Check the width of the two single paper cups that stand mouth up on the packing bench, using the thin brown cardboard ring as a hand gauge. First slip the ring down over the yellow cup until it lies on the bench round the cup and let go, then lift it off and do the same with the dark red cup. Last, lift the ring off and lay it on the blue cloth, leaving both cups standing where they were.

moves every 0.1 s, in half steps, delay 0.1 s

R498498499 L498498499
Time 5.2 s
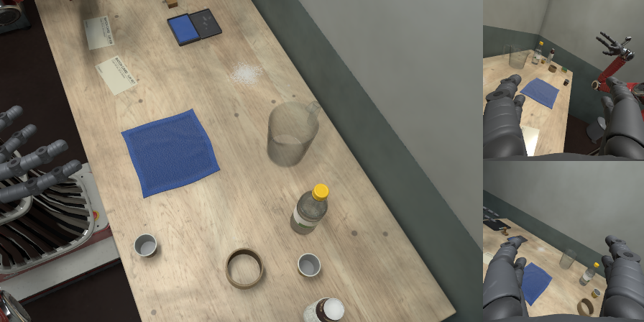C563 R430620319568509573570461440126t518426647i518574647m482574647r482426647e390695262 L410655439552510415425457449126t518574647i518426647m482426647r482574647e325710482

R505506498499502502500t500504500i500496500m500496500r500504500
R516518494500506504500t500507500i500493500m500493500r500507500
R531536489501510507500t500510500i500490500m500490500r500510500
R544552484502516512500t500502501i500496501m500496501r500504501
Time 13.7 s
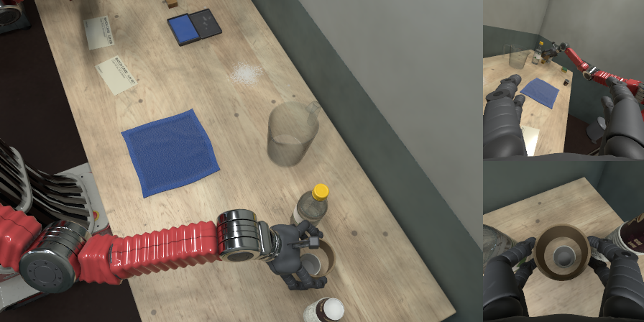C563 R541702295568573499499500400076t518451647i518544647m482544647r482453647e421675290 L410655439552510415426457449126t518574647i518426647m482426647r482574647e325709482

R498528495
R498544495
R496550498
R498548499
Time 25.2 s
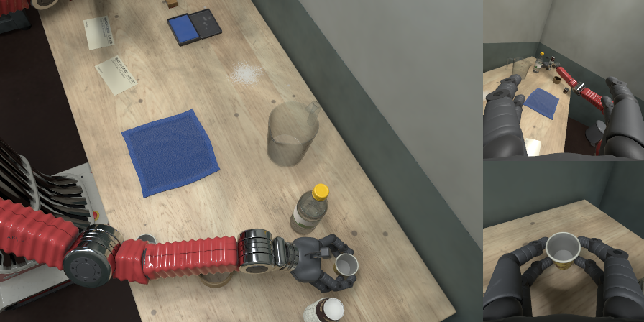C563 R560718294588548497497500400039t518472646i518527646m482525646r482474646e427701293 L418634443552510415425457449126t518574647i518426647m482426647r482574647e354702493

R454496502
R452496501
R451496498t500504500i500495500m500498500r500503500
R454498500
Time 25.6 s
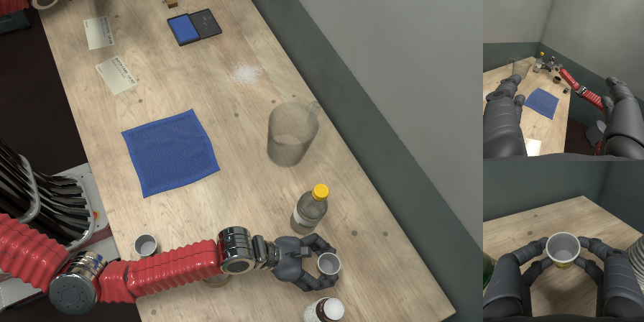C563 R551718295588548497497500400039t518473646i518527646m482525646r482474646e421707284 L418634443552510415425457449126t518574647i518426647m482426647r482574647e354702493

R455502502
R462504501t500503499i500495499r500502500
R474508500
R487508499
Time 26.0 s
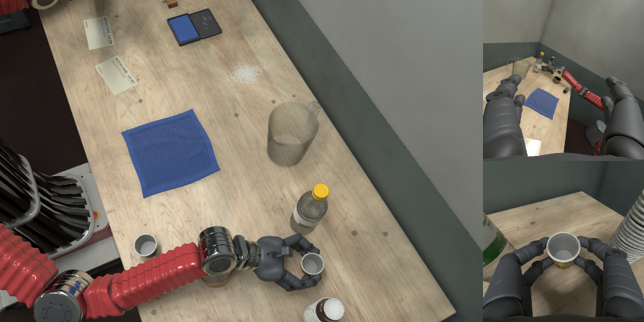C563 R542719295588548497497500400037t518474647i518527647m482524646r482475646e415710275 L418634443552510415425457449126t518574647i518426647m482426647r482574647e354702493

R496504500
hold
hold
R498496499500502500500t500502500i500497499r500501500
R498496499500504500500t500501500i500499500m500499500
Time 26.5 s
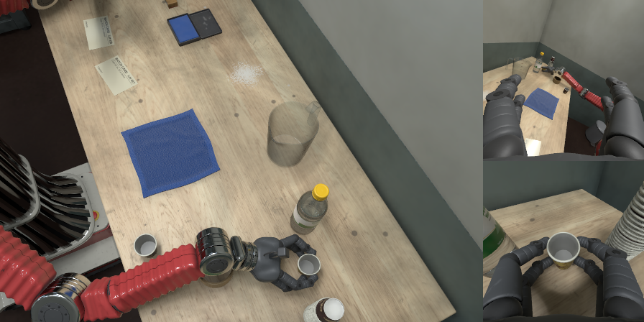C563 R542720295588548497497500400037t518474646i518527646m482524646r482475646e413711274 L418634443552510415425457449126t518574647i518426647m482426647r482574647e354702493

Rt500499500i500501500m500501500r500499500
hold
Rt500499500i500501500m500502500r500498500
Rt500499500i500501500m500502500
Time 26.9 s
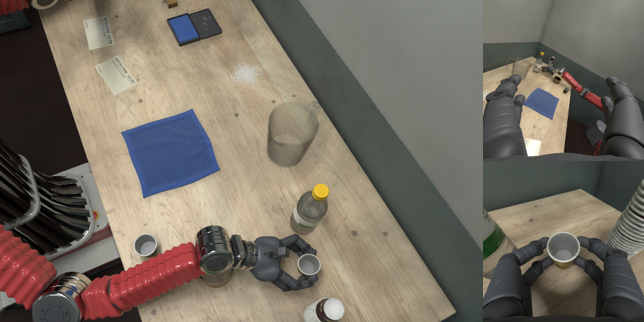C563 R542720295588548496496500400039t518473647i518528647m482525646r482474646e414711274 L418634443552510415426457449126t518574647i518426647m482426647r482574647e354702493

Rt500497500i500503500m500504500r500497500
R498494499t500493500i500506500m500508500r500493500
R496480500t500491500i500509500m500511500r500489500
R491462500t500489500i500511500m500512500r500488500
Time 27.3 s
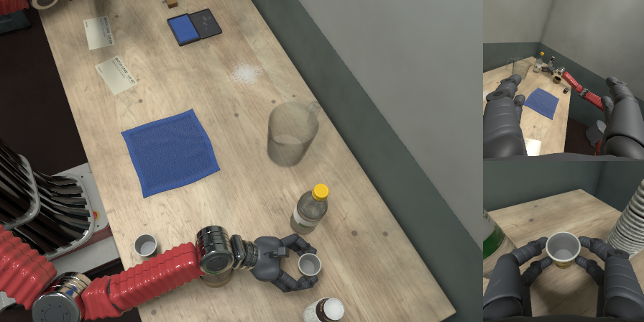C563 R541720295587548496496500400048t518468647i518532647m482530646r482470646e414710274 L418634443552510415426457449126t518574647i518426647m482426647r482574647e354702493

R485440500500502504500t500489500i500512500m500513500r500487500
R474426500501502507500t500488500i500512500m500513500r500488500
R452430499502502510500t500489500i500512500m500512500r500488500e497478481
R431442498502504512500t500489500i500512500m500512500r500488500
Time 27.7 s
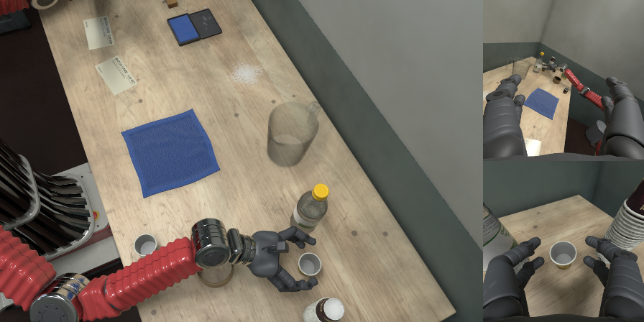C563 R538709295586551495495500400072t518455647i518544647m482544646r482457647e414707272 L418634443552510415426457449126t518574647i518426647m482426647r482574647e354702493

R418466499501504513500t500489500i500512500m500512500r500488500
R410482500502504516500t500488500i500512500m500512500r500488500
R408494501502502516500
R408496501502502516500r500495500
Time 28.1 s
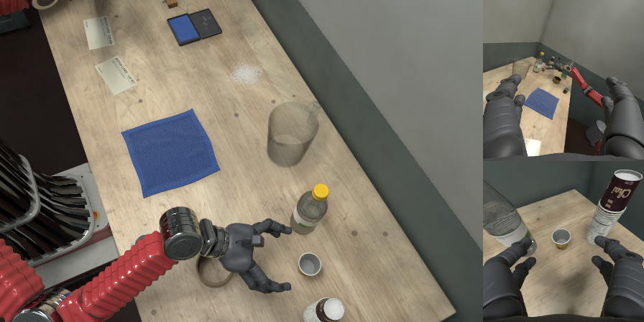C563 R519701295580560493491500400105t519439647i518560647m482560647r482440647e407701261 L418634443552510415425457449126t518574647i518426647m482426647r482574647e354702493

R407498499502504516500t500499500m500502500
R407498499502504516500e458466456
R410498500503504514500e458466460
R414498502501502513500e459478465
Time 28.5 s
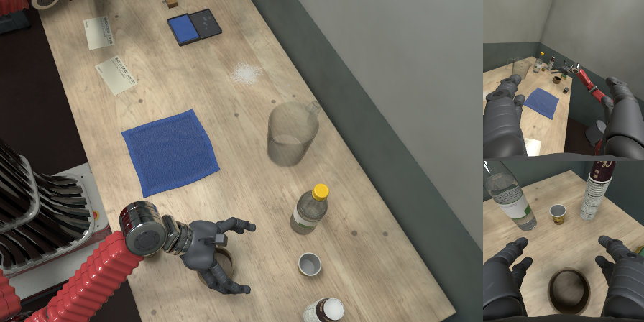C563 R502701295574567492489500401110t519437647i518563647m482563647r482437647e400696253 L418634443552510415425457449126t518574647i518426647m482426647r482574647e354702493

R424498500500502511500e468494478
R442500499500502509500e479512489
R460500498e488516497
R477498499
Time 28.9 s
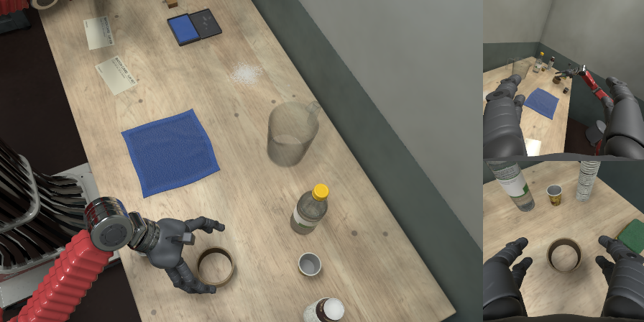C563 R485701295569572491488500401110t519437647i518563647m482563647r482437647e392695248 L418634443552510415425457449126t518574647i518426647m482426647r482574647e354702493

R489498500
R494498499501500503500
hold
hold
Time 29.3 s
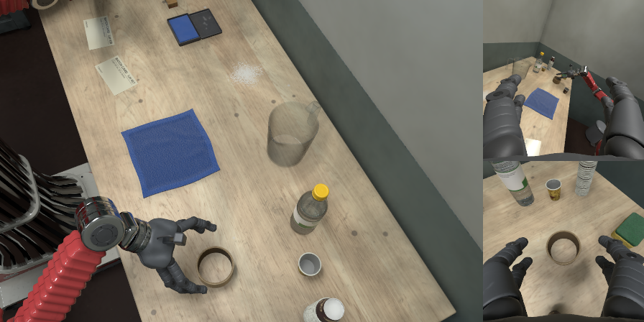C563 R482701295567573492488500401110t519437647i518563647m482563647r482437647e392696248 L418634443552510415426457449126t518574647i518426647m482426647r482574647e354702493

hold
L498498499
R498498499
R498500499e496498500 L500498500e494500498
Re493494501 Le489498495
